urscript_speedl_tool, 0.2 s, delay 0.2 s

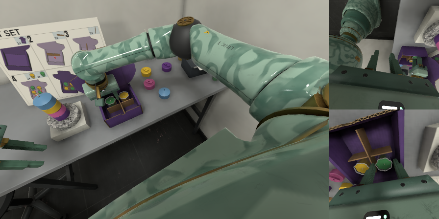R -237 463 342, -6 99 14, -88 1 -48, 51. L -319 344 79, 49 86 14, -27 -1 96, 30. Base. Camera 518, 0 85 53, 100 0 0

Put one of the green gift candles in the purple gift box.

speedl(in_tool([-0.003, 0.003, -0.017, 0.00, -0.02, -0.01]), a=5) # right
rq_move(126) # right
speedl(in_tool([0.000, 0.000, 0.000, 0.00, 0.00, 0.00]), a=5) # left
rq_move(185) # left
set_base([0.000, 0.000, 0.00])
